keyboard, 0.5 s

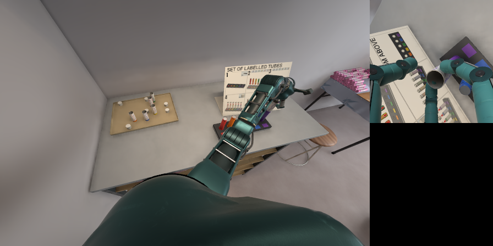R 485 456 480, 44 87 23, -77 50 -41, 35, tips 0 -31 153, 20 11 153, -20 12 153. Base. Head -18 53. Camera 641, 0 80 59, 100 0 0

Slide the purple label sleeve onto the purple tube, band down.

> f44 x15
